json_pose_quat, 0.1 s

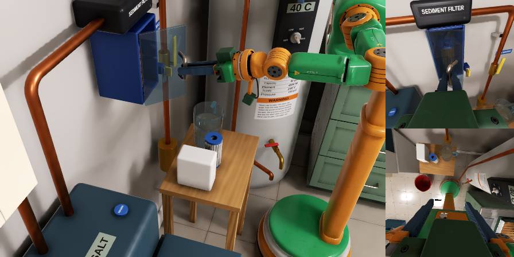R 227 18 1212, 0 0 -100, 0 -100 0, 80. L 460 375 1122, 94 -12 -30, -13 -99 -1, 10. Camera 216 1123 1593, 22 -74 -64, -96 -30 1
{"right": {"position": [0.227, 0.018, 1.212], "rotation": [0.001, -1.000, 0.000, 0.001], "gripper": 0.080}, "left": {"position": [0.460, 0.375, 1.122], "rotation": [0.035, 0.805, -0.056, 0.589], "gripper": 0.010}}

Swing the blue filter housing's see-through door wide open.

{"right": {"position": [0.227, 0.020, 1.212], "rotation": [0.001, -1.000, 0.000, 0.000]}, "left": {"position": [0.456, 0.393, 1.120], "rotation": [0.044, 0.808, -0.065, 0.584], "gripper": 0.000}}
